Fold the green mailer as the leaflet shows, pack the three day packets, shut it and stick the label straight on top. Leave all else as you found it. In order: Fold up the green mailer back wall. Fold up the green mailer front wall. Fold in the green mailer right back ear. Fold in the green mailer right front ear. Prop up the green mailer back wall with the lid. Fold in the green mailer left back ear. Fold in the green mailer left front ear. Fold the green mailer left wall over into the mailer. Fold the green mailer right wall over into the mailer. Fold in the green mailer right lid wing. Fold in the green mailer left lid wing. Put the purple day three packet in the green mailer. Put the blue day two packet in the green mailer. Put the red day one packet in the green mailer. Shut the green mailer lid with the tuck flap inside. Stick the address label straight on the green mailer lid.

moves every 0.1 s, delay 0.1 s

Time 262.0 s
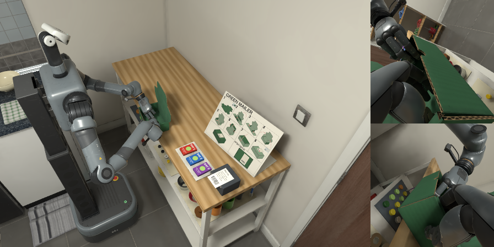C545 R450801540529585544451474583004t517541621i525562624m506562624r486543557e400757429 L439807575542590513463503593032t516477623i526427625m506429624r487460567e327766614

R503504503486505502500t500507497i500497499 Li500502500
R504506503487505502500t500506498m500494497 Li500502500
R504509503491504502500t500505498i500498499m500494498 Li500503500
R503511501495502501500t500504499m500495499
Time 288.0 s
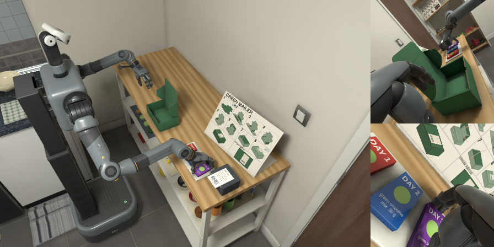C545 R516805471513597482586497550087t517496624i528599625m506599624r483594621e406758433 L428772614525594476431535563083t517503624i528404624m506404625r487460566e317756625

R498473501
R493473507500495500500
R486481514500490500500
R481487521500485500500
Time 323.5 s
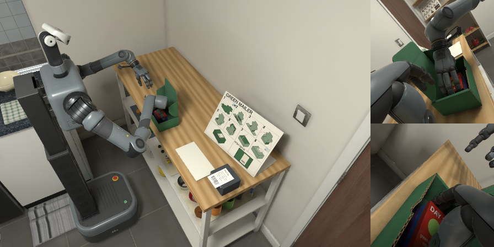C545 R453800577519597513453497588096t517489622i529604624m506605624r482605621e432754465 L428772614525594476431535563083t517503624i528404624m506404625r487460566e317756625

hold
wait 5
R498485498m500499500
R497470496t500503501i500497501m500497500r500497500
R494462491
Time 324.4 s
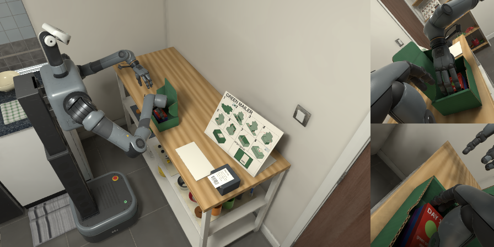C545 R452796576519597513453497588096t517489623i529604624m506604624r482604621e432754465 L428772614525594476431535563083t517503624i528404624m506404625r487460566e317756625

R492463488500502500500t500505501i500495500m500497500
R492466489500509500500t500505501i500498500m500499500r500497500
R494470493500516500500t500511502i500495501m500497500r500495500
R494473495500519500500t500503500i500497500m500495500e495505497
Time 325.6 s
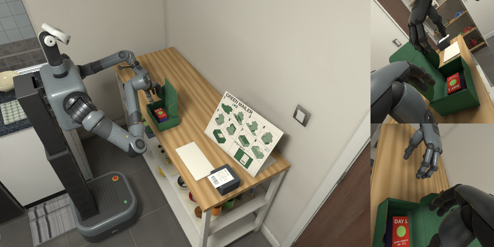C545 R447757569522598500522495597068t517504624i527588624m506589624r484588621e434752466 L428774612523595478433532567076t517499624i528407625m506406625r487460566e318756625

R514476512507517502500t500504500i500497500m500499500r500495500 L501509489504508504500t500499499m500505500r500500501
R517476515508517502500t500516500i499491500m500495500 L501509488505508503500t500500499i500503500m500504500
R518476516509517502500t500504500i500495500r500496500 L501509489505507503500t500498500i500505500m500505500
R518476517509517502500t500502500m500495500r500497500 L501509489504507503500t500496500m500504500
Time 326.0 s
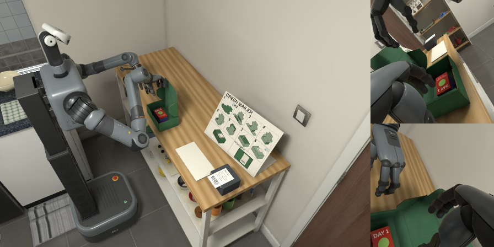C545 R454747575519598506547486587051t517515624i527581625m506584625r484583621e435752475 L428778608515597483440523576068t517496624i527412625m506412625r487460567e322755627

R519477517509517502500t500504499i500496500m500498500r500496500 L501509489504508503500t500496500i500504500m500505500
R520478518509517502500t501514498i499491499m500497499 L501509488505508503500i500504500m500504500
R521480519509517502500t500502500i500497500m500495500r500496500 L501509488505507504500t500496500i500505500m500505500
R523487522507518500500t500503500i500498500m500497500 L502509488504507504500t500496500i500505500m500504500
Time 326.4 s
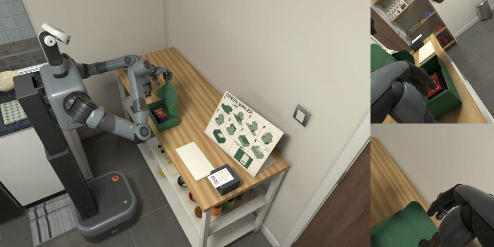C545 R462737583517597514568478570040t518521623i526574624m506580624r485579621e437749486 L428782603509599488448515584058t517492624i527418625m506418625r487460567e327754627

R527494526505519499500t499496501i500501501 L503509488504507503500t500494500i500505500m500505500
R530501530503519498500t500499500r500498500 L504509488503505502500t500496500i500504500m500504500
R530505530502518497500t500504500i500497500m500498500 L506509487502503501500t500494500i500505500m500505500
R519504519501511497500t500499500i500500499m500497500 L508509487t500496500i500504500m500504500
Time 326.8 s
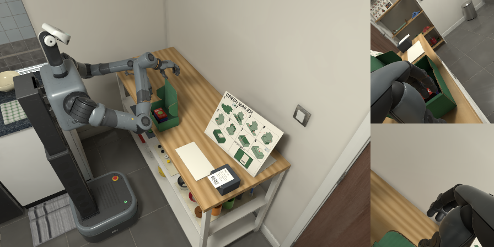C545 R475737595523596513584474547041t517519623i526575625m506578624r485577621e437743499 L430787598504600492454509588047t517486624i526423625m506423625r487460567e332754627

Ri500501500 L510508486t500496500i499505500m500505500
R500500499 L511507485500500500500t500496500i500504500m500504500
L510506486t500496500i500503500m500503500
L506504491t500495500
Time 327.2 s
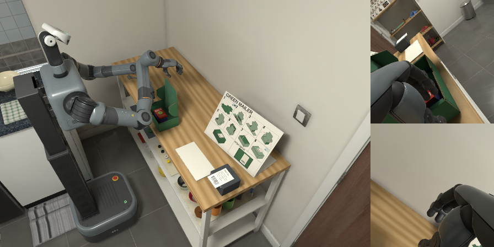C545 R477737597525596513585472544041t517518623i526576625m506576624r485576621e437743501 L434790592504600492454509589036t517481624i526429625m506429625r487460567e337756625

L502502498t500497500i500502500m500502500
Lt500492499i500505499m500504499r500500498
R500500500 Lt500498500i500500499m500500499r500499500
Li500499500m500499500r500500501
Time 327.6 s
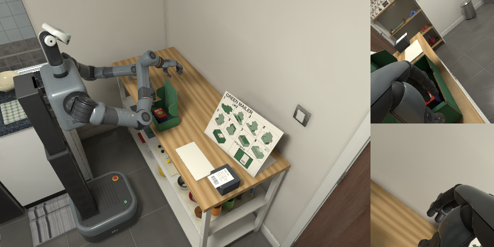C545 R477737597525596513585472545042t517518623i526576625m506576624r485576621e437743501 L435791591504600492454509589028t517476623i525432624m506431624r487460566e337756624

Lt500502500r500500501
hold
R500500500
hold
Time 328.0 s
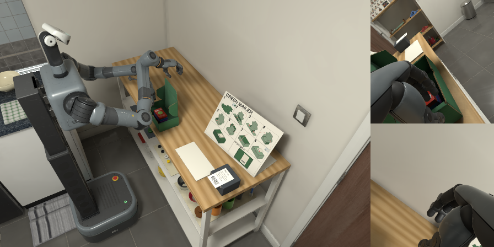C545 R477737597525596513585472545042t517518623i526576625m506576624r485576621e437743501 L435791591504600492454509589031t517477623i526430625m506430624r487460567e337756624

R500500499
hold
hold
R503505504497500505500 L501507500t500498500i500501500
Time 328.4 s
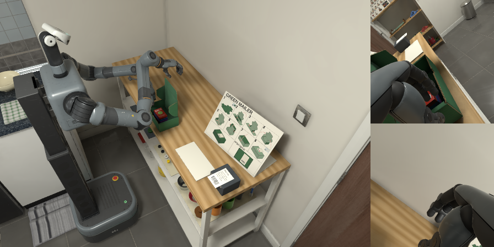C545 R477737597525596513585472545042t517518623i526576625m506576624r485576621e437743501 L435790591504600492454509589031t517477623i526430625m506430624r487460567e337756624

R505511507495500510500 L502515501t500492499i500504499m500503499r500500498
R504515506496500507500 L502520501t500496500i500503500m500504500r500500499
R501517503 L501520501t501492498i500504499m500504499r500500499
R498518500500500501500e499506494 L500512500t500501501i500500501m500500501r500500501
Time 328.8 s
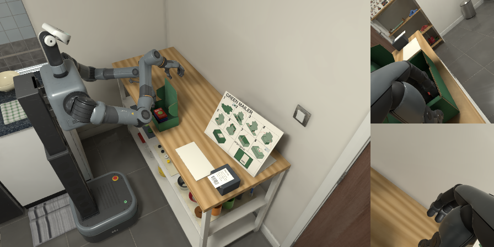C545 R478743599516598508587482546042t517518623i526576625m506576624r485576621e436742504 L436798592504600492454509589021t517471623i525433624m506433624r487460566e337757623

R497517498 L499503499t500501500m500500501
R499511498 Lt501489497i500506499m500506498r500500499
Lt500500501i500503500m500502500r500500501
Lt500497499i500504499m500503499r500500501
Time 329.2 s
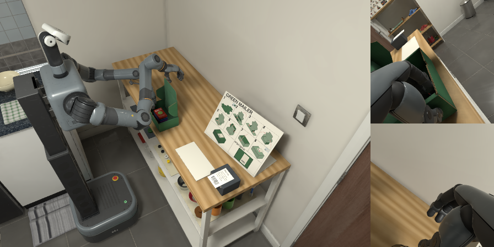C545 R477748598515599508587483546042t517518623i526576625m506576624r485576621e436744502 L435799591504600492454509589013t518466622i525437624m506437623r487460566e337758622

Lt501489497i499507498m500506498r500500498
Lt502477491i499512496m500512495
Lt499506502i500499501m500499502r500500501
Lt500501500i500500501m500499501r500500501
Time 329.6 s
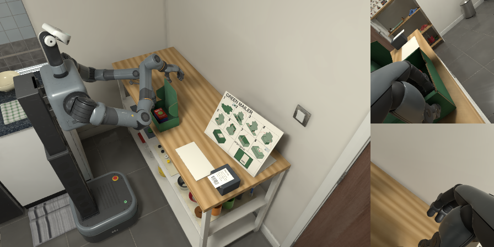C545 R477748598515599508587483546042t517518623i526576625m506576624r485576621e436744502 L435799591504600492454509589006t517463621i525440624m506440623r487460565e337758622

Lt501490497i500505499m500504499r500500499
Lt502479492i499511496m500510495r500500497
Lt502479492i499511496m500510496r500500497
Lt503477490i499514495m500512495r500500497
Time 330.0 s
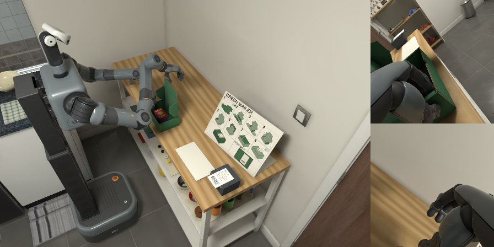C545 R477748599515599508587483546042t517518623i526576625m506576624r485576621e436744502 L435799592504600492454509589004t517461621i525441624m506441623r487460563e337758622

R498500499 L500499499t504475488i499514494m500513494r500500497
R491500495 Lt504474488i499515494r500500497
R484501491499500501500 Lt504472486i499517493m500515493r500500497
R480501489
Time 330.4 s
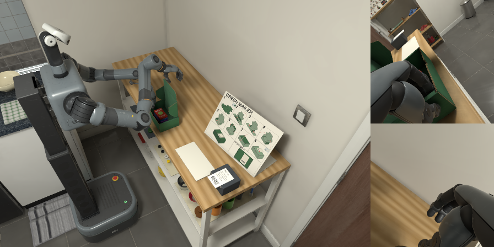C545 R474748597515599508587484546042t517518623i526576625m506576624r485576621e435746501 L435799591504600492454509589004t517461622i525441624m506441623r487460559e337758622

R479501489499500501500 Lr500499498
R479501489
R480502490499500502500
R480505491498500504500 Li499516494r500499499
